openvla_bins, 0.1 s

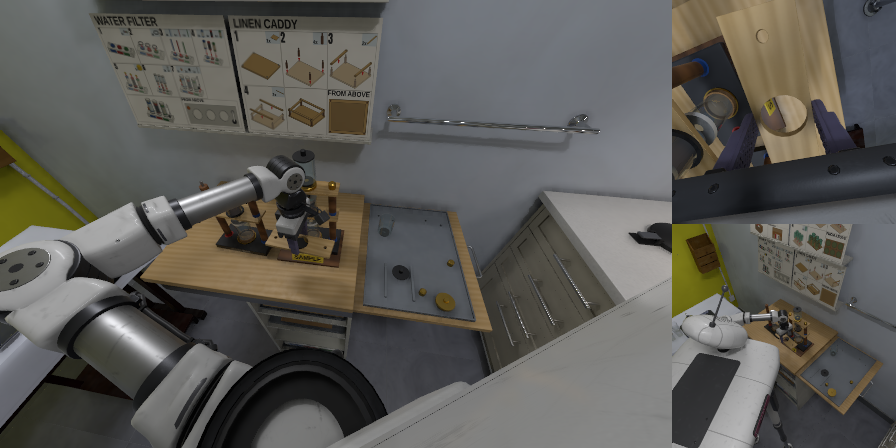R -103 48 635, 1 68 73, -25 71 -66, 58. Base. Head -21 47. Camera 672, 0 -68 -73

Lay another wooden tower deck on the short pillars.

109 116 122 128 127 127 121 128 128 128 128 128
